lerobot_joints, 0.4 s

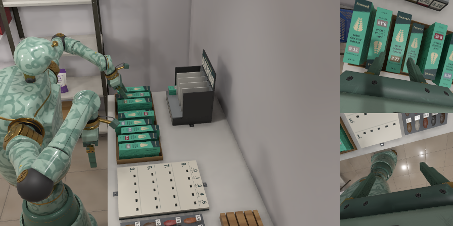R joints 137 69 -94 132 -105 132 -161, 301 -280 306, 0 0 -100, 0 -100 0, 110. L joints 61 90 -64 132 86 -77 71, 410 384 106, 42 1 -91, 2 -100 0, 54. Torso joints 332. Base. Camera 439 -1199 1140, 11 80 -60, 99 -13 1
{"right_j1.pos": 136.6, "right_j2.pos": 69.4, "right_j3.pos": -93.7, "right_j4.pos": 132.5, "right_j5.pos": -104.8, "right_j6.pos": 132.0, "right_j7.pos": -161.3, "right_grip.pos": 100, "left_j1.pos": 60.6, "left_j2.pos": 90.1, "left_j3.pos": -63.9, "left_j4.pos": 132.2, "left_j5.pos": 85.9, "left_j6.pos": -76.5, "left_j7.pos": 70.9, "left_grip.pos": 49, "t1.pos": 332.2, "forward.pos": 0.0, "left.pos": 0.0, "turn_left.pos": 0.0}

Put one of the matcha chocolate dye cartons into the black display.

{"right_j1.pos": 136.6, "right_j2.pos": 69.4, "right_j3.pos": -93.7, "right_j4.pos": 132.5, "right_j5.pos": -104.8, "right_j6.pos": 132.0, "right_j7.pos": -161.3, "right_grip.pos": 100, "left_j1.pos": 58.5, "left_j2.pos": 89.1, "left_j3.pos": -65.5, "left_j4.pos": 131.5, "left_j5.pos": 81.5, "left_j6.pos": -73.9, "left_j7.pos": 71.4, "left_grip.pos": 44, "t1.pos": 332.2, "forward.pos": 0.1, "left.pos": 0.0, "turn_left.pos": 0.0}
